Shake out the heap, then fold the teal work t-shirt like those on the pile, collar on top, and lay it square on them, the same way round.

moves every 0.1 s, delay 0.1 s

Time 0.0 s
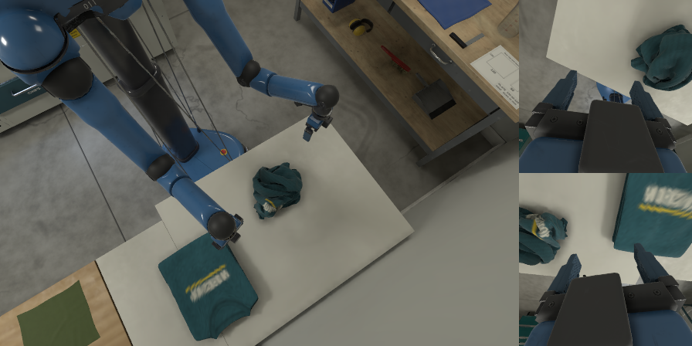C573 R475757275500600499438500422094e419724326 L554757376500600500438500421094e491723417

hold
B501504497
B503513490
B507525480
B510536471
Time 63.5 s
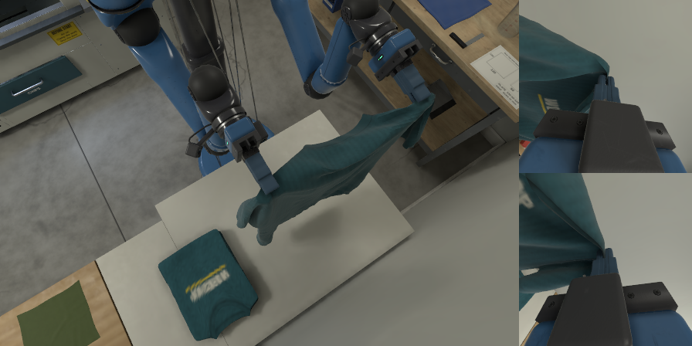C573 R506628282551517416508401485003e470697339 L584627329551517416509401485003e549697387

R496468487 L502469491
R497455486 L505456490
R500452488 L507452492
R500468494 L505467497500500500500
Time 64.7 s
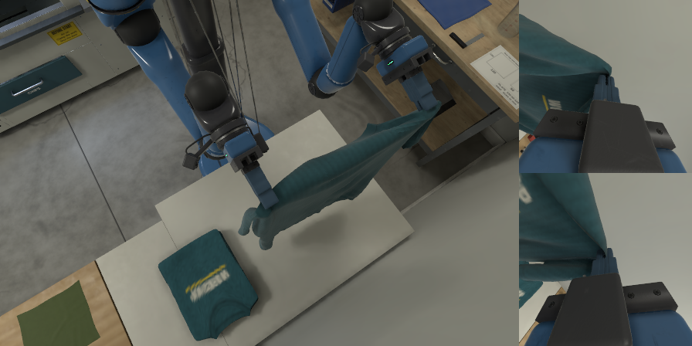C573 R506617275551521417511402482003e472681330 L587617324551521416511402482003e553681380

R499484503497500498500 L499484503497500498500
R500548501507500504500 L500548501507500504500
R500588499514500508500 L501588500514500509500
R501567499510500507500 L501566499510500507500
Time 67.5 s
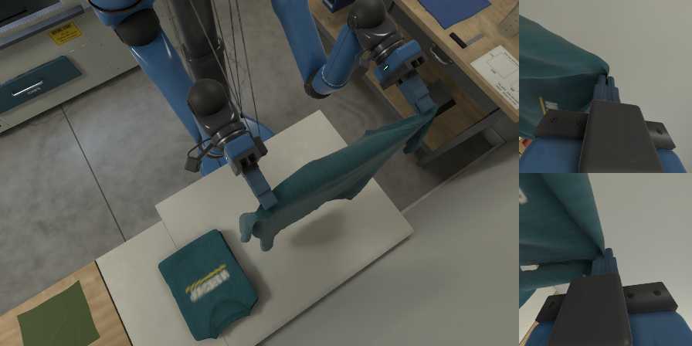C573 R506631275551520416511402483003e467697337 L587630325551521417511402482003e549696387

R499499501
hold
hold
hold
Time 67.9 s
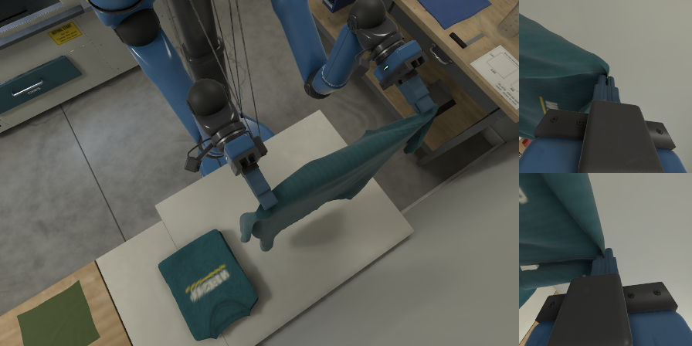C573 R506630275551520416511402483003e467697337 L587630325551521417511402482003e549696387

hold
hold
hold
hold
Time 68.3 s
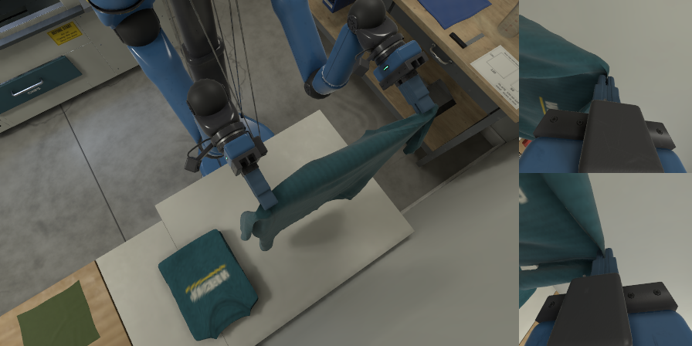C573 R506630275551520416511402483003e467697337 L587630325551521417511402482003e549696387

hold
hold
hold
hold
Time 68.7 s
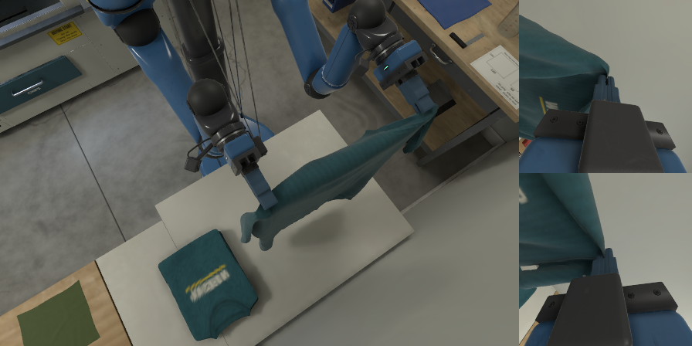C573 R506630275551520416511402483003e467697337 L587630325551521417511402482003e549696387

hold
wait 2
R501500497 L500499497
R502500493 L502500493
R506500488501500500500 L506501488
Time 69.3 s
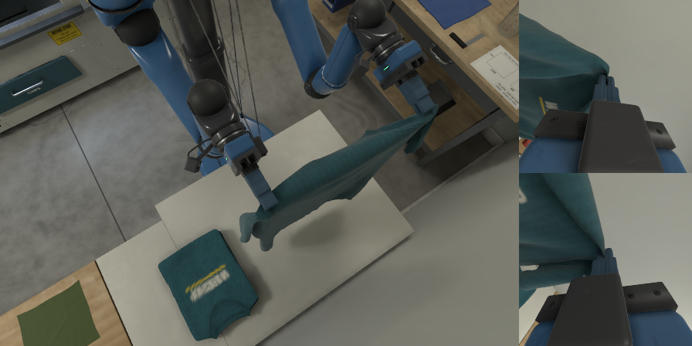C573 R506631274551520416511402483003e467697336 L587630324551521417511402482003e549696387

R510502483 L510502483
R514503477 L514502477
R516503473 L516503473500500500500
R518503470 L518504470
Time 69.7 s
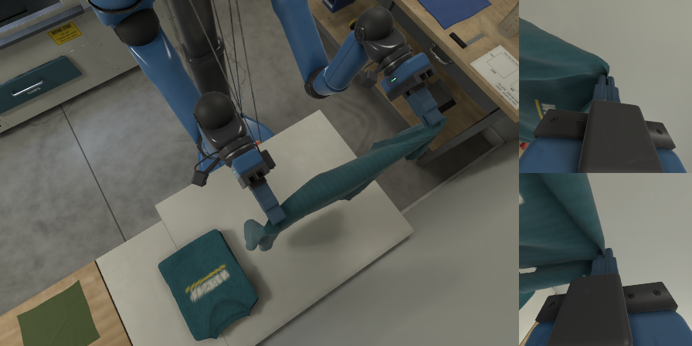C573 R510631267551521417511402482003e467695335 L591631316551521417511402482003e549695387

R520504468500500500500 L519505468500500500500
R521506466 L521505466
R521506465500500500500 L521505464500500500500
R522507465 L521507464501500500500
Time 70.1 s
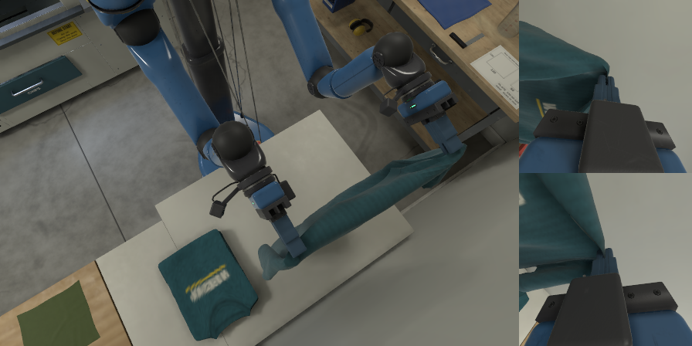C573 R521634251551522417511402481003e468689332 L601634300551522417512402481003e552689384

R523507465500500500500 L521508464
R522508465 L521508465500500500500
R521509467500500500500 L520509467
R519510470 L518510470
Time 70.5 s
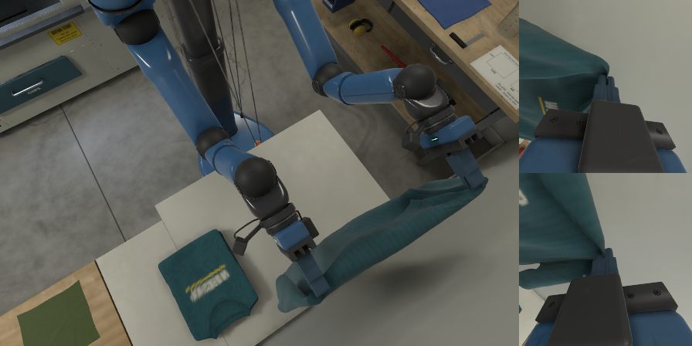C573 R529637236551523417512403480003e469684329 L609637285551523417512403480003e553683381

R516510473500500501500 L516510473500500500500
R514510478 L514510477
R511511482500500500500 L511511481500500500500
R508513488 L508513487
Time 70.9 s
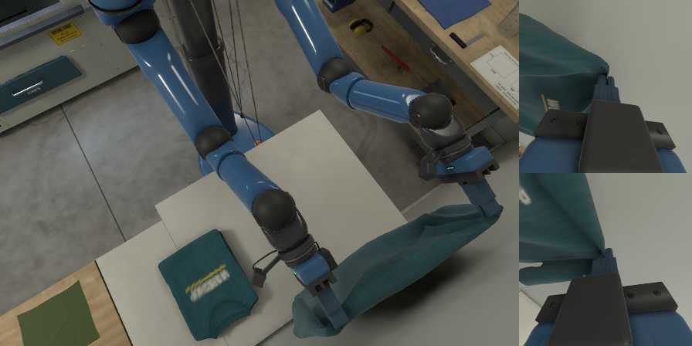C573 R537642224551524417513403480003e471675326 L617643273551524417512403480003e555675379

R504514493 L504514494500500501500
R499520502502500501500 L499520502502500502500
R493525511504500503500 L494525510504500502500
R488523520504500503500 L487523520505500502500
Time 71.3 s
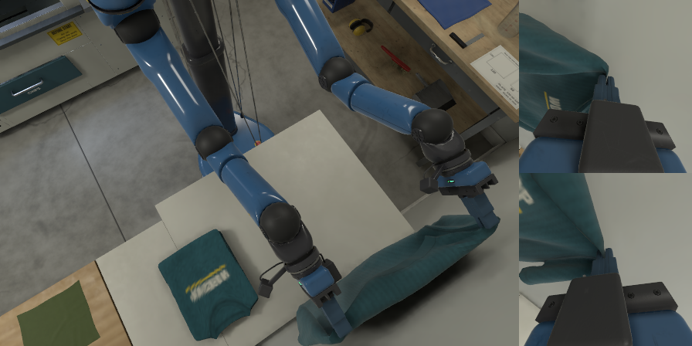C573 R539652221550526418514404477003e470678327 L619652270550527418514404477003e555677379

R484519527504500502500 L483519528504500502500
R482517530504500502500 L482517530503500502500
R482517531504500502500 L482518530504500502500
R482519530504500502500 L482519530504500503500
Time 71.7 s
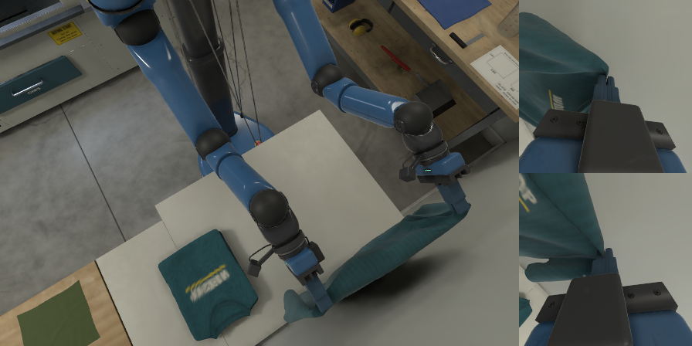C573 R532661233549533419517406472003e467692333 L612661281549533419517406472003e551692385

R483520528504500503500 L482520529504500503500
R483521528504500503500 L483520527504500502500
R483521528504500503500 L483520527504500502500
R484521528504500503500 L483521528504500503500
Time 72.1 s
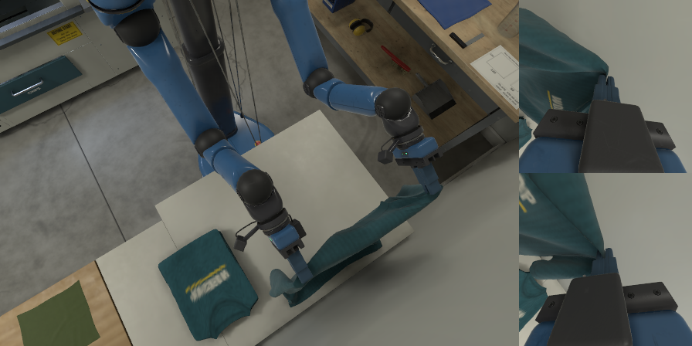C573 R524670245548539421520408466003e462704339 L604670294548539421520408466003e547703392

R484521528504500502500 L483521528504500503500
R483521528504500502500 L483521528504500503500
R483522528504500503500 L483522527505500503500
R484522527505500503500 L483523527505499503500
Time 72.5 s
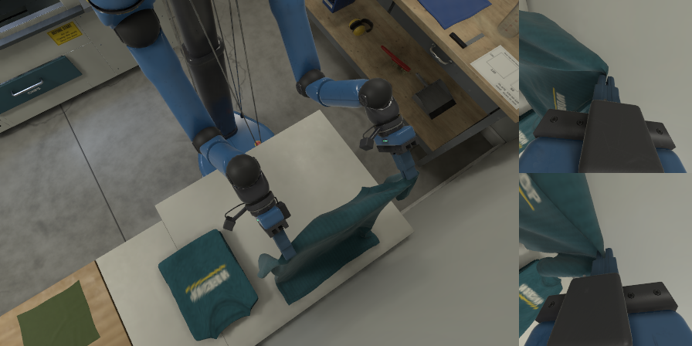C573 R518678256547544423523410462003e459711345 L597678305546545423523411462003e544710398

R484523527505500503500 L483523527504499503500
R484523527504500503500 L483523526504500502500
R484523527504500503500 L484523526505500502500
R484523526505500503500 L484523527505500503500
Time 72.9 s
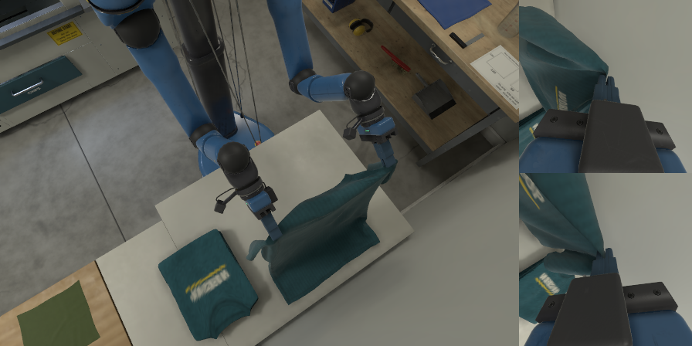C573 R510690269544552427527414456003e452721355 L589690318545552427527415456003e537721408

R484524526505500503500 L484523527505500503500
R484524526505500503500 L485524526505500503500
R484524526505500503500 L485524526505500503500
R484525525505500503500 L484525526505500503500
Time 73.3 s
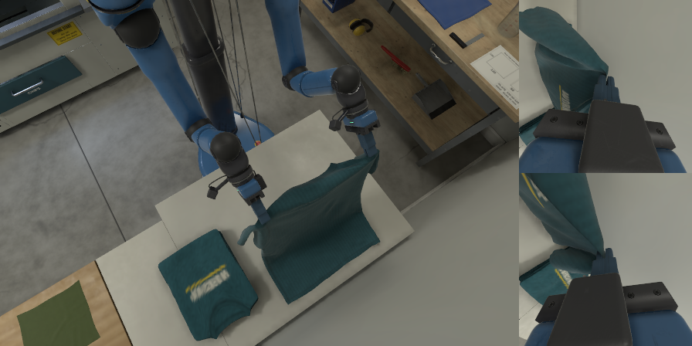C573 R504699280542558430530418451003e448726362 L583699328542558430530419450002e534726415

R485525525504500503500 L484525525504500503500
R485524525504500503500 L485525525504500503500
R485524525505500503500 L485524525505500503500
R485525525505500503500 L485525525505500503500
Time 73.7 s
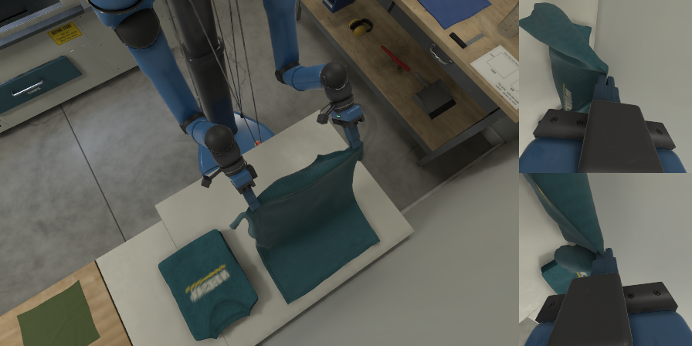C573 R497710291540564434533423445003e440731372 L576711340540564434533423445002e528731426

R485527525505500503500 L485526525505500503500
R485527525505500503500 L485526524505500503500
R485526524505500503500 L485526524505500503500
R485526524505500503500 L485526524505500503500
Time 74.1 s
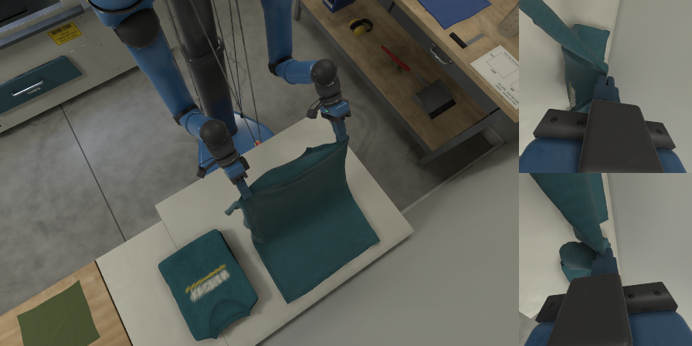C573 R490722302537570439537429440003e432735383 L570722351537571439537429440002e521735438

R485526524504500503500 L485526524505500502500
R486527524504500502500 L486527524504500502500
R486527524504500502500 L486527524503500502500
R486527523504500502500 L486527524504500502500
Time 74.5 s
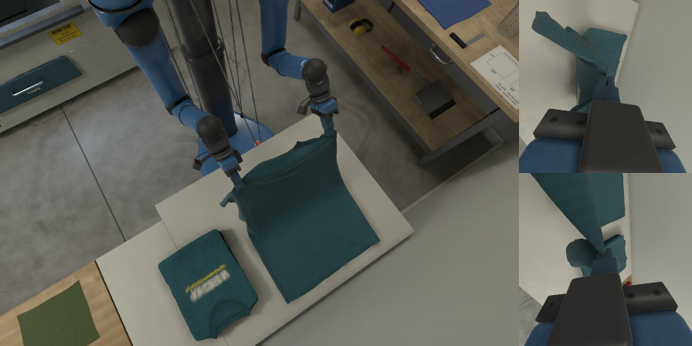C573 R483736314534576445539435435003e420737398 L562736363534576445539435435002e512737456

R486527523504500502500 L486527523504500502500
R486528523504500502500 L486528522504500503500
R487526521503500502500 L487527521503500502500
R492516513 L492516513502500501500
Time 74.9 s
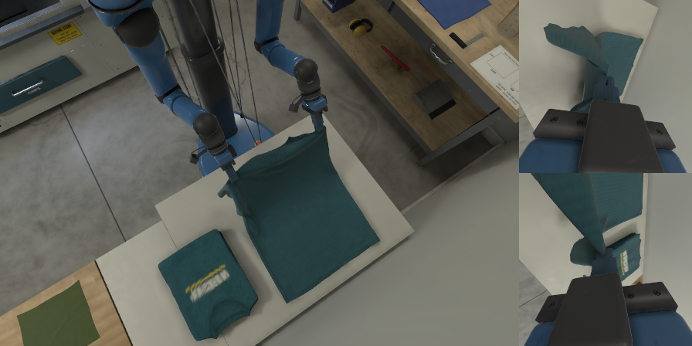C573 R477748324531580449541440431003e410735410 L556748373531580449541440431002e506735469

R497505504501500501500
L500500500
hold
hold
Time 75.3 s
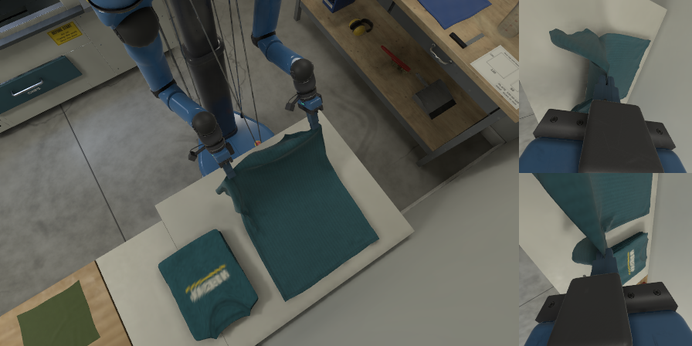C573 R475751326530581450542441431003e409735411 L555750375531581450542441431002e505735470

hold
hold
hold
hold
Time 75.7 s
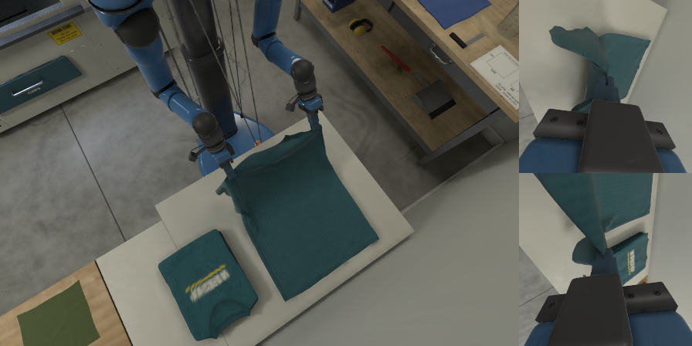C573 R475751326530581450542441431003e410735411 L555751375531581450542441431002e505735470

hold
hold
hold
R500500501
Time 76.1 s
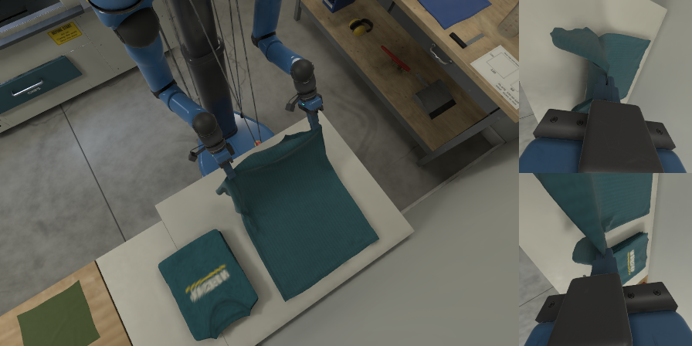C573 R475751326530581450542441431003e410735411 L555751375531581450542441431002e505735470

hold
hold
hold
hold
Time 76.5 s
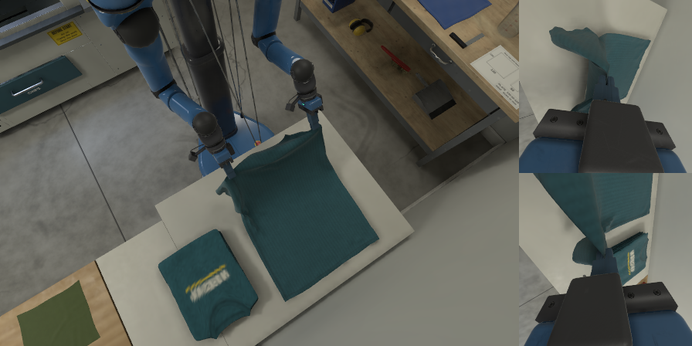C573 R475751326530581450542441431003e409735411 L555751375531581450542441431002e505735470

hold
hold
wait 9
R502499501 L502500501501498498500
R505499502 L505499502502496496500
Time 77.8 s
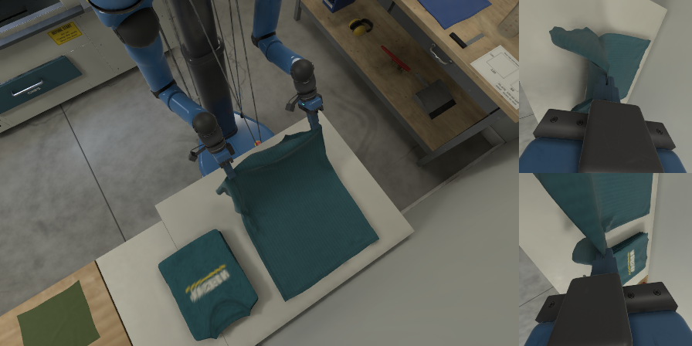C573 R476751326530581450542441431003e409735411 L555751375532581451542441431002e505735470

R509499502 L508499502504494494500
R511498503 L510499503505493492500
R512498504 L511499504506492491500
R511499504 L511499505506492490500
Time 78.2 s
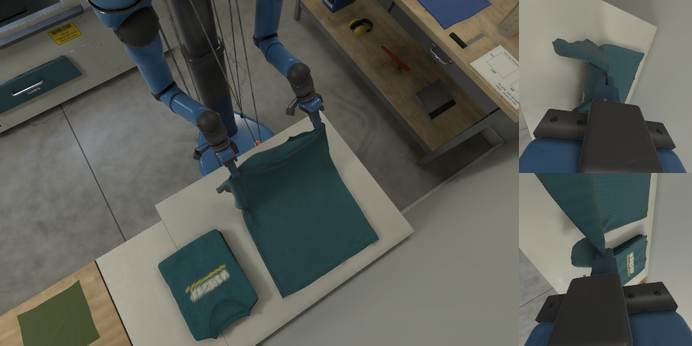C573 R480750327530581450542441431003e410735409 L559750376544580459542441431002e507735469

R511499504 L510499505506492490500
R512498504 L510499505506492491500
R512498504 L510498504506492491500
R511498504 L510498504506493491500
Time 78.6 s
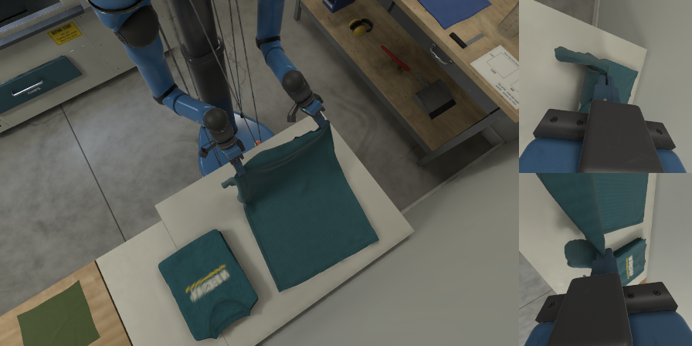C573 R486750329530581450542441431003e412736405 L564750378561575474542441431002e510736466

R511498504 L510499504505493491500
R511498504 L510499505505492491500
R509499503 L507498504504494493500
R507499502 L505498503503496495500
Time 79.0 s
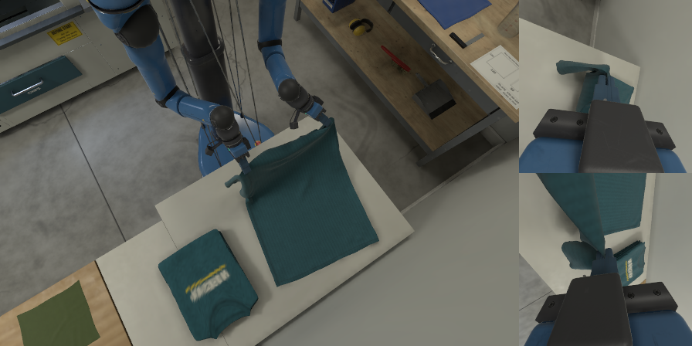C573 R490749331530581450542441431003e414736403 L568749380571568485542441431002e511736463

L503499502502497497500
hold
hold
hold
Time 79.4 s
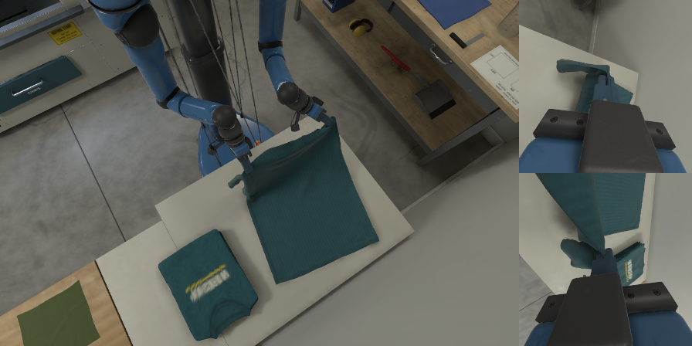C573 R491749331530581450542441431003e415736402 L569749380574566489542441431002e512737461

hold
R500500502 L499500501
R499500502 L499500502
R499499501
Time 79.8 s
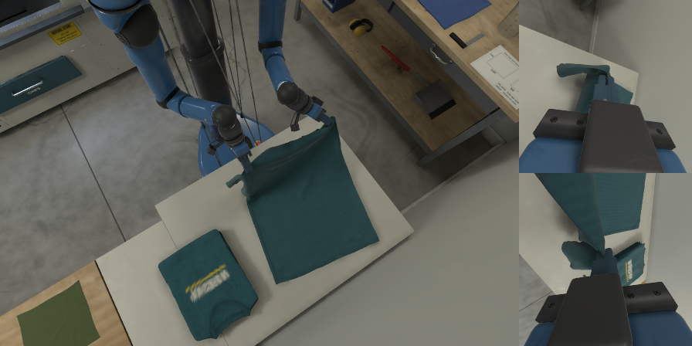C573 R491749331530581450542441431003e414736402 L568749381574566489542441431002e512737462

hold
hold
hold
hold
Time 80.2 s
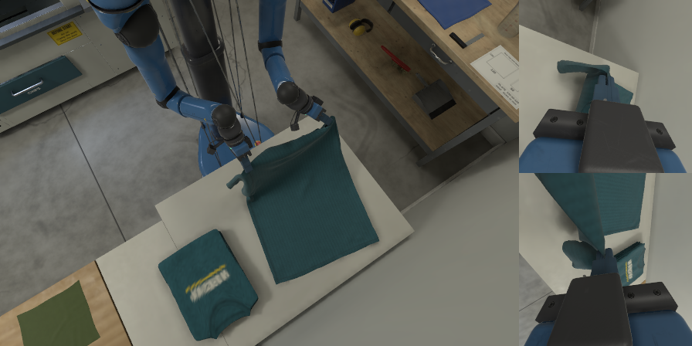C573 R491749331530581450542441431003e414736402 L568749381574566489542441431002e512737462

hold
hold
L500499500
hold
hold
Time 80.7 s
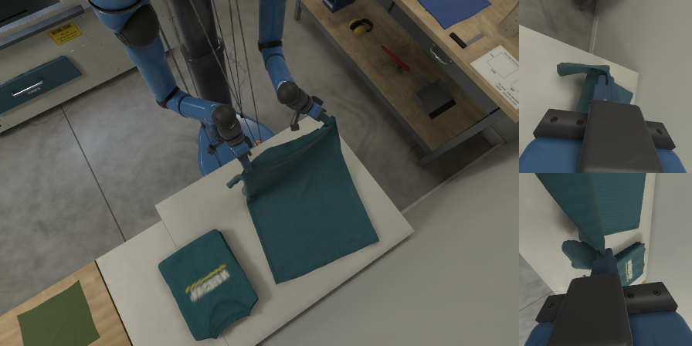C573 R491749331530581450542441431003e414736402 L568749381574566489542441431002e512737462

hold
hold
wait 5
R500492495498500499500 L501492495498502501500
R500483488497500498500 L502482488496504501500
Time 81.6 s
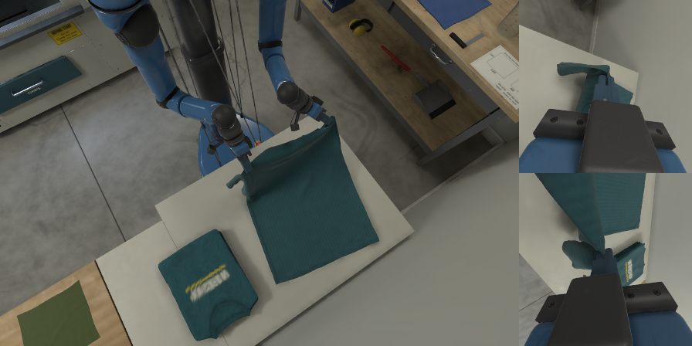C573 R491748331531581450542441431003e415736402 L568749381574566488542441431002e512737461

R501473481496500498500 L502473481494506502500
R501466476495500497500 L503467476492507503500
R502464473494500497500 L505464473491507503500
R503464472494500497500 L506463473490508502500
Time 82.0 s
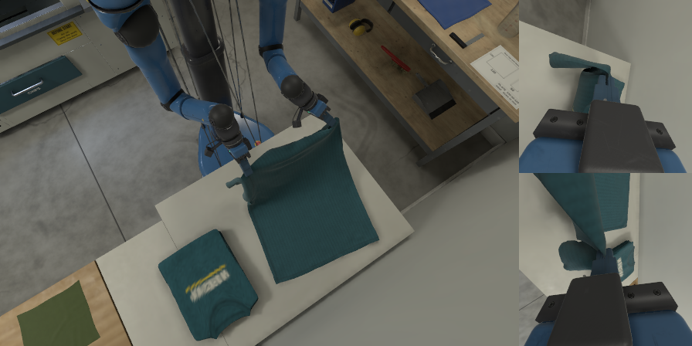C573 R491736322534576444539435435003e422737396 L570736372570567474538435434002e513737452

R504464473494500496500 L506464473490508503500
R505464473494500496500 L506464473490508503500
R505464473494501496500 L507464473491508502500
R506464473494501497500 L507464472491508502500
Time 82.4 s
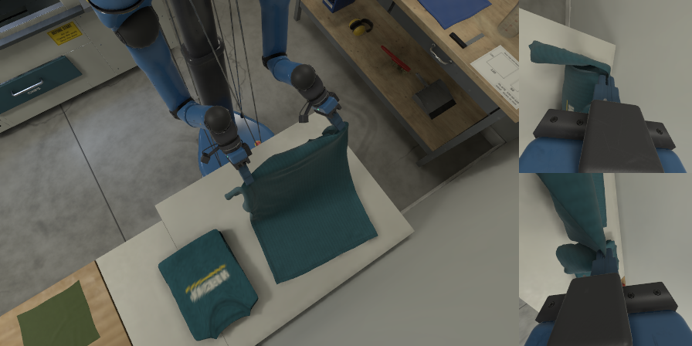C573 R493720310538569438536427441003e432736385 L572720359563565456533427440002e518736439

R507465473493500497500 L508464472490508503500
R508466472494500496500 L509465472490508503500
R509465472494500496500 L509465472490508503500
R509465473494500496500 L509465472490508503500
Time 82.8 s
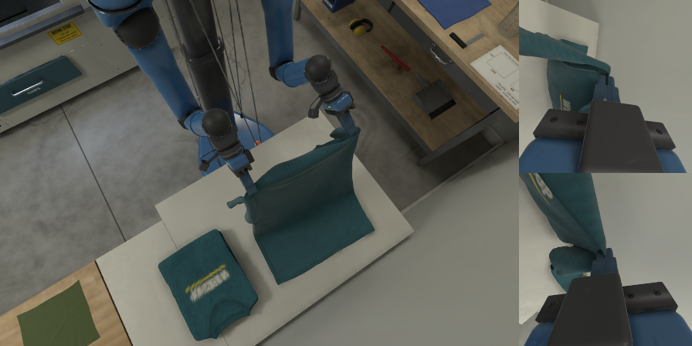C573 R496704297541561432531420448003e442731373 L576704347553560440530421447002e526731425

R510465473493500496500 L510465472490507502500
R510465473493500496500 L510466473491506501500
R511465474494500497500 L511465474493504499500
R512465475495500497500 L513464474494502497500
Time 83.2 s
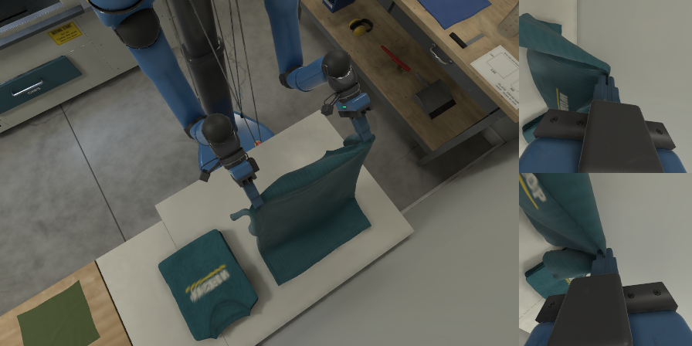C573 R501689285544552427527414456003e449725361 L581689334545552428527415455002e535724413

R513466475495500497500 L514465475494500497500
R514465475495500497500 L514465476494500497500
R515465476495500496500 L515465476495500497500
R515465476494500496500 L515465476495500497500
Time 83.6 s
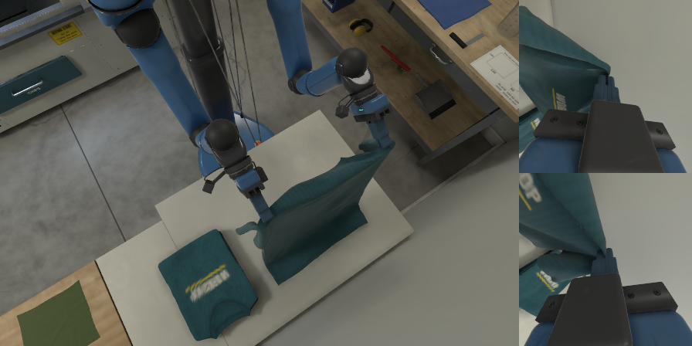C573 R507674274547544423523410462003e457715350 L587674322546544423523410462002e541715402

R515466475494500497500 L516466475495500497500
R516467475495500497500 L516467474495500496500
R518468474495500497500 L517469473494500496500
R518470472494500497500 L517471473494500497500
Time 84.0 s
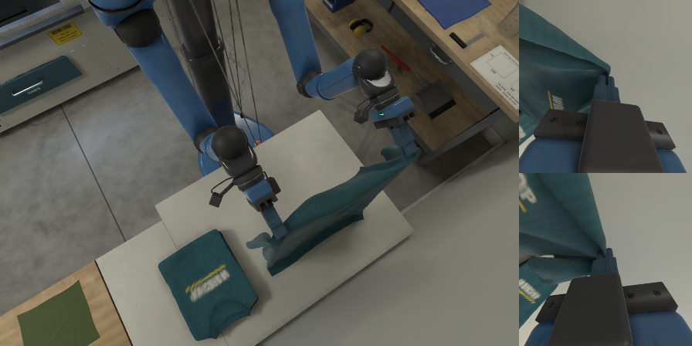C573 R514661264548537421519407468003e461708343 L594661312548538421519408467002e545707395

R519473470494500496500 L519473471494500497500
R520476469494500496500 L520476469494500496500
R521481467494500497500 L521481467495500496500
R521487465495500497500 L521487465496500497500
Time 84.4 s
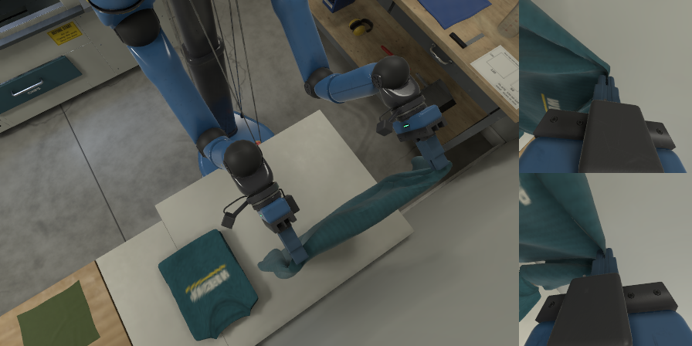C573 R524648248550527418514404477003e467694334 L603648297550528418514404476002e551694387

R521491464 L522491464497500498500
R522494464 L522494464
R522495464 L522496464
R521497466 L521497465
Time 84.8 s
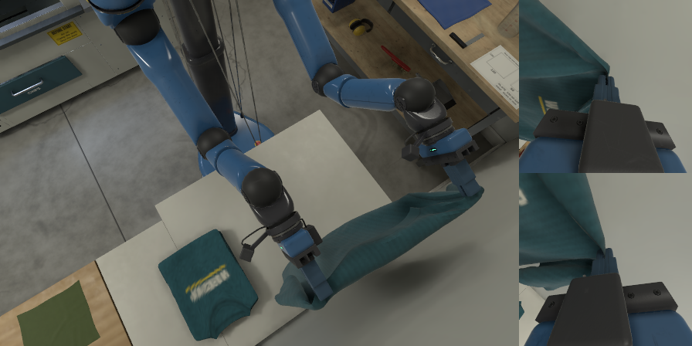C573 R533644234551524417513403479003e469685330 L612644283550525417512403479002e554684382

R517498473 L517498472
R512499481 L512499481
R505499491 L505499492
hold
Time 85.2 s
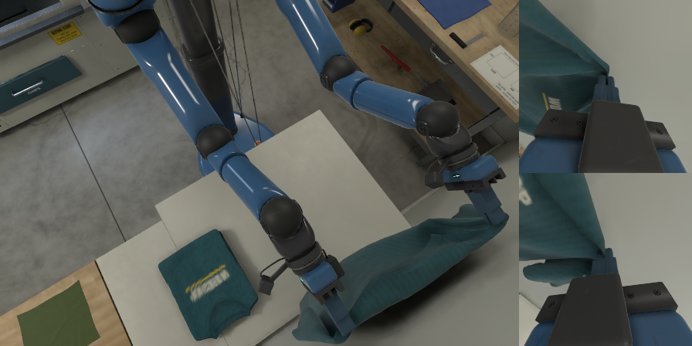C573 R541644220551524417513403479003e472671325 L620644269550524417512403479002e557670378

R499499502 L499499502
hold
hold
hold
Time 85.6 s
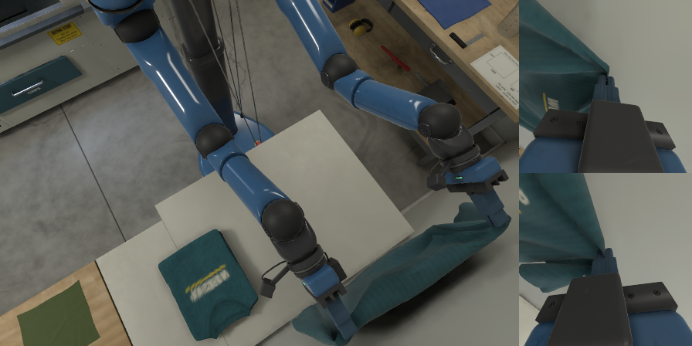C573 R541643221551524417512403480003e472671325 L620643269550524417512403479002e557670378

R501500500
R501500500
hold
hold
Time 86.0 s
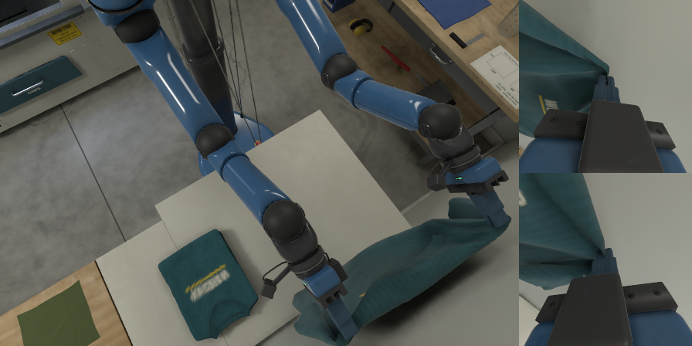C573 R541644220551524417512403480003e472671325 L620644269550524417512403479002e557670378

hold
hold
hold
hold
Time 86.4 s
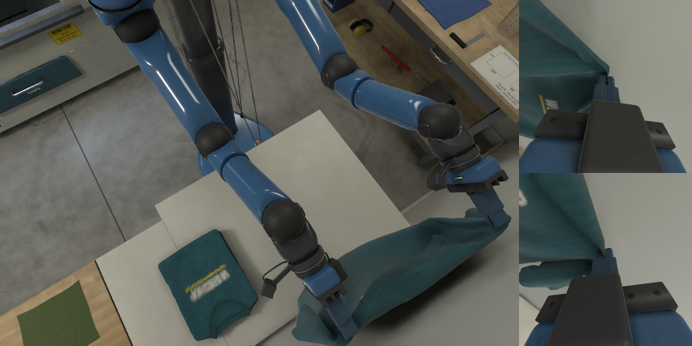C573 R541644220551524417512403480003e472671325 L620644269550524417512403479002e557670378

hold
hold
hold
hold
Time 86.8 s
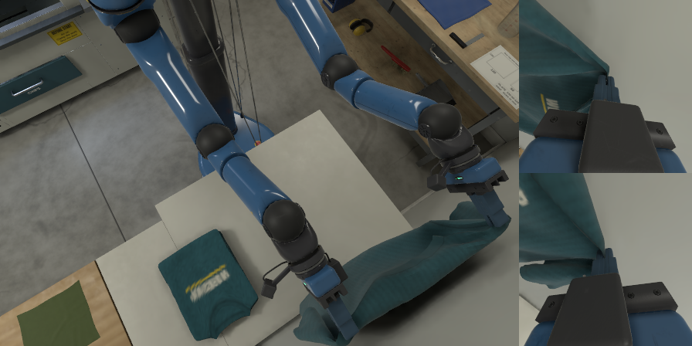C573 R541644220551524417512403480003e472671325 L620644269550524417512403479002e557670378

hold
hold
hold
hold
